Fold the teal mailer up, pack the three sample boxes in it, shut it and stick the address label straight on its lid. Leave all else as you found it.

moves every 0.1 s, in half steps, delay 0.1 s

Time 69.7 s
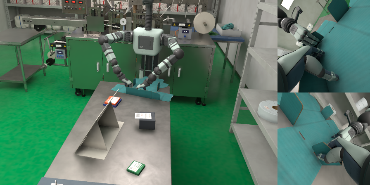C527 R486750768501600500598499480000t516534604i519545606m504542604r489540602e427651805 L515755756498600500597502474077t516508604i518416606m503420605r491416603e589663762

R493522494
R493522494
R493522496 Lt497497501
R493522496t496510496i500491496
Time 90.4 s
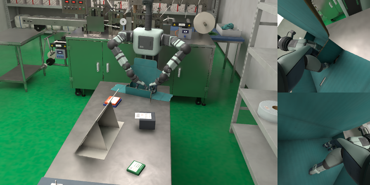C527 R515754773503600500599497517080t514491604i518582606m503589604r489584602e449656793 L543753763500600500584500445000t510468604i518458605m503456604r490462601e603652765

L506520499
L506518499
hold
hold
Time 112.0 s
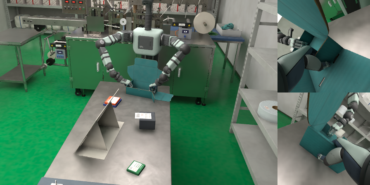C527 R489752779531593519591476467004t516533601i518550604m504550603r490551601e420661813 L543755762501600499583498445000t513468605i518459605m504458604r491464600e602653765

hold
L502500498
Lt505468484
hold
hold
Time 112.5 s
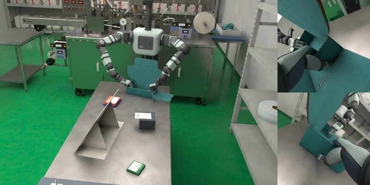C527 R489752779531593519591476467004t516533602i518550604m504550603r490551601e420661812 L543755762502600499583498445000t513468605i518459605m504458604r491464600e602653765

R502530511512496511500t499515493i499490496 L502504500t503480492i499513494m500505497
R504528511516494520500t501525487i499484493m500495498r500498500 L503506503t500496499i500502499m500501499
R504528509519492525500t501525486i499483493m500494498 Lt500501500i501499500m500499500r500499500
R504528509519492523500t501525486i499481492m500492497 L506502501500500498500
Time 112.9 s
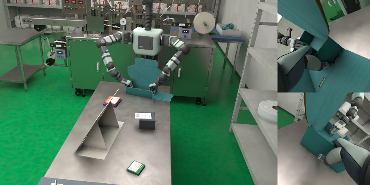C527 R488752779523595522594484469003t516535601i518551604m504551603r490551601e422659810 L543755762501600499583498445000t512469605i517458605m504457604r491464600e602653765

R504528509518492519500r500497499 L506482499i500499500m500499500r500498500
Rt502526485 L504454499t501501500r500498500
L500434502t501503499i500497500m500496500r500495500
R499526512 L499430504t500506499i500489500m500492500r499488501
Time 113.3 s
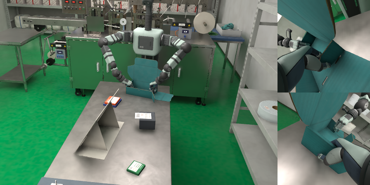C527 R489752779514594530596494472003t517534602i518550604m504549603r490549601e427656806 L544748762502600499584498445002t513471605i518456606m504456605r491462600e604649766

L502430502t500508499i500488500m500489501r499485502
L502436500t500509500i500488500m500488501r499484502
L502460498t500505500m500493501
Li500497500r500494500
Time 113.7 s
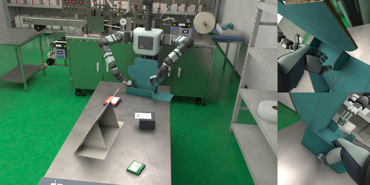C527 R489752779514594530596494472003t517534602i518550604m504549603r489549601e427656805 L543735762502600499584498445024t513479605i518443606m504443605r489445602e608640768

Lm500499500
hold
L500500500
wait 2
L502500500
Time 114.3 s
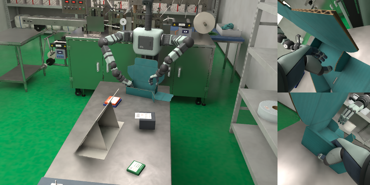C527 R489752779514594530596494472003t517534602i518550604m504549603r489549601e427656805 L544734762502600500584498445027t513481605i518441606m504441606r489441602e608639769

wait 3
L489484460505486515500t500503500i500497500m500497500r500497500e518520504
L479466419511472533500t500506500i500493500m500494500r500493500
L476462400515466542500t500509500i500491500m500491500r500490500
L473466402515466542500t500511500i500490500m500489500r500489500
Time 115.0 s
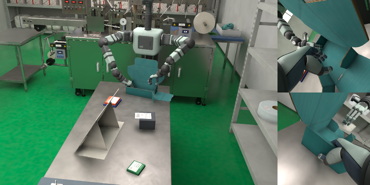C527 R489752779514594530596494472003t517534602i518550604m504549603r489549601e427656805 L541730754491600503588509454032t513483605i518438606m503438606r489438602e612642770

L469472401513466542500i500492500r500492500
L465482402513466542500
L459504411515466542500
L456522422514468538500t500501500
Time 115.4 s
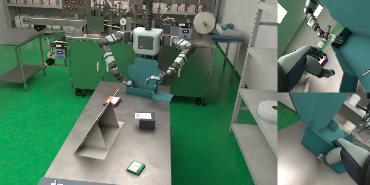C527 R489752779514594530596495472003t517534602i518550604m504549603r489549601e427656805 L534725733460591506589540479053t512493605i518428606m503428606r489427602e613654770

L472522453509480525500
L488508483502492511500
hold
hold
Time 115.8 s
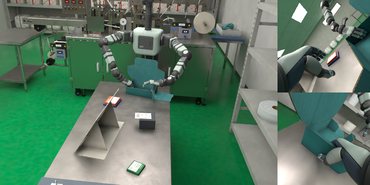C527 R489752779514594530596494472003t517534602i518550604m504549603r489549601e427656805 L528727722443582504582557495054t512494605i518427606m503428606r489427602e608667769

hold
hold
L508540500500494500500
L520572501500488500500
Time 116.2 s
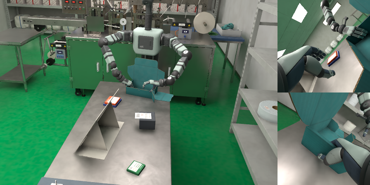C527 R489752779514594530596495472003t517534602i518550604m504549603r489549601e427656805 L528728722443582503582557495054t512494605i518427606m503427606r489427602e608667769

L547564511502488500500
L567528521500492500500
L575506542500500500500e562494533
L566498560500510500500
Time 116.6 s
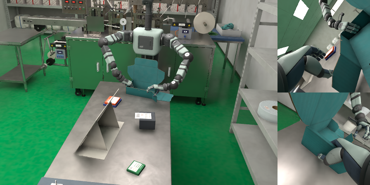C527 R489752779514594530596494472003t517534602i518550604m504549603r489549601e427656805 L539739726443582499582557501054t512494605i518427606m503427606r489427602e612672773

L540496577500524500500
L511498585500534500500t501501500
L481504584500540500500
L456512574500540500500
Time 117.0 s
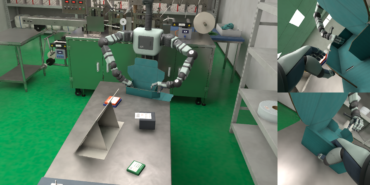C527 R489752779514594530596495472003t517534602i518550604m504549603r489549601e427656805 L545738742444582509581557485054t512494605i518427606m503427606r489427602e621668777

L435520553500528500500
L421528531502514500500
L427524504502506500500
L439518488500502500500
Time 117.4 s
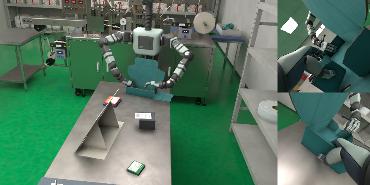C527 R489752779514594530596495472003t517534602i518550604m504549603r489549601e427656805 L531743752446582520577557472056t513496605i518427606m503427606r489427602e613669772

L466508486t500499500
L489504495
Lt499498500
hold
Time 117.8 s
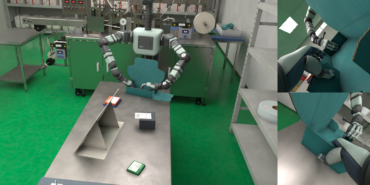C527 R489752779514594530596495472003t517534602i518550604m504549603r489549601e427656805 L525744750447582520577557471055t514495605i518427606m503427606r489427602e606672769

L508496502
L544480506
L586466509
L616468502498500498500t499499500
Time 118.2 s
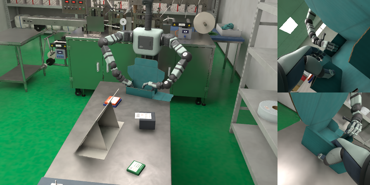C527 R489752779514594530596494472003t517534602i518550604m504549603r489549601e427656805 L531742751447582519577557471054t513494605i518427606m503427606r489427602e608671770

L625482490499500496500t499500500
L629498476
L628508470t500501500
L626516467502500502500
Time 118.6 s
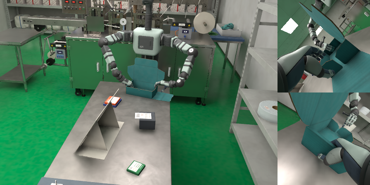C527 R489752779514594530596495472003t517534602i518550604m504549603r489549601e427656805 L557739748448583519578555471054t512494605i518427606m503427606r489427602e621663776

L629520466
L620520468501500504500
L610518470501502504500e474558498
R497524512502502498500 L581518479503502503500
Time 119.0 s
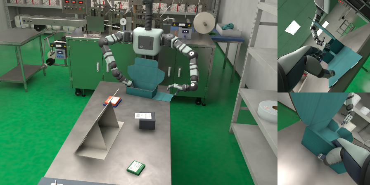C527 R489752779514594530596495472003t517534602i518550604m504549603r489549601e427656805 L584742742446582519577557471055t512495605i518427606m503427606r489427602e623670779

R495522513500502492500 L544516486502500502500
R493518513497500485500 L522522493
R491514512495500478500 L509526498
R491510512493502476500 L502522500
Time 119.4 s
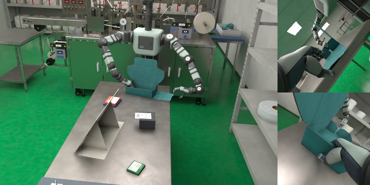C527 R489752779521594528595486473003t517534602i518550604m504549603r489549601e425657807 L594746739445581520576559472055t512495605i518427606m503427606r489427602e615681778

R491508512493502476500 L499512504e440548494
R495506511495502485500 L497504503e455532498
Le482512500
hold
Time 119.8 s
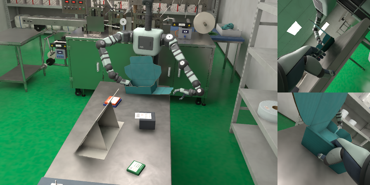C527 R488752779534591523592473473003t516534602i518550604m504550603r489549601e421662812 L594749739445581520576558472055t512495605i518427606m503427606r489427602e605690777

hold
hold
L482500506e531474497
L466504507500502500500e539464499
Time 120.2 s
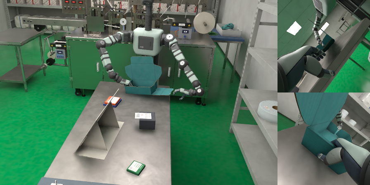C527 R488752780534591523592473473003t516534602i518550605m504550603r489549601e421662812 L594749739445581520576558471055t512495605i518427606m503427606r489427602e605690777

L459502509500504500500
R499508506502500502500 L454496514
R501508504503500505500 L448486519
R505510503503502513500 L454472522502500502500m500499500
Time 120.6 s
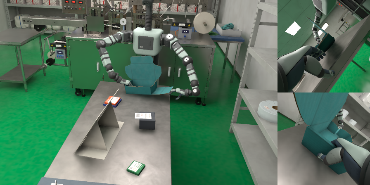C527 R488752780533591523593474473003t516535602i518550605m504550603r489549601e421662812 L585750740446581521575559470054t512495605i518427606m503428606r489427602e613682777

R509512504505502522500 L461458520
R509514504507500522500 L463452518500500500500m500499499
R505518505506500520500 L463452518498500498500m500498499
R503522505507500516500 L463452518499500496500
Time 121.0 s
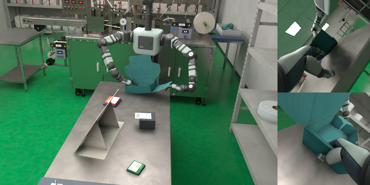C527 R489752779522594526595486472003t516533602i518549604m504549603r489549600e424658808 L577741744445581522575559471055t512495605i518427606m503428605r489427602e622671778

R503524505507500514500 L461452518499500496500
R501524506504500511500 L454452520497500495500
R501524506 L450452523497502495500
L448454523499502496500m500499500
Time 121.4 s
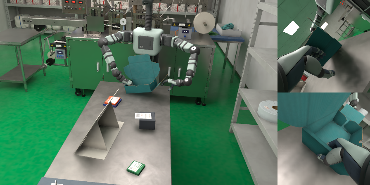C527 R489752779516595528596492472003t517532603i518548603m504549602r490548600e427656806 L567732748448583520577556470055t512495605i518427606m503427605r489427602e626660780

L450458521499500496500
L468472513499500496500e505484505
Lm500498501e503500505
hold
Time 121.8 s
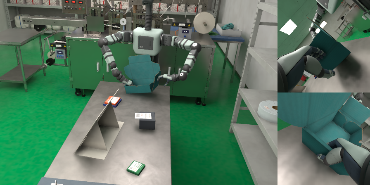C527 R489752779516595528596493472003t517532603i518548603m504548602r490548600e427656806 L559724751450585520579553469055t512495605i518427606m503427605r489427602e628653781

L500500500
hold
hold
R499524506505500507500 L469488511497500495500
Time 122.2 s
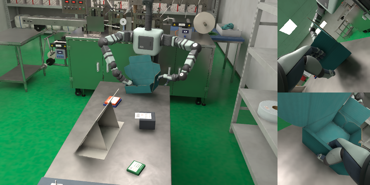C527 R490752779515595528596493472003t517532603i518548603m504548602r490548600e427656806 L559725751450584520579554469055t512495605i518427606m503427606r489427602e628654781

R501524506506502512500 L437478523494502488500
R501524504505502513500 L423472530493504484500
R499524506505500513500 L428478527493502484500
L453508518
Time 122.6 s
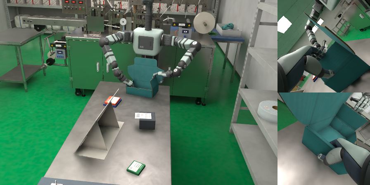C527 R490752779510595531596499472003t517533602i518549604m504548603r490548600e429655804 L547720755458589517582546466055t512495605i518428606m503426606r489427602e627650780

R494522507503500507500 L480540508500500502500t500499500m500500499
L496556501504500509500m500501500
L500556498506500512500m500501500
L500556498506502512500
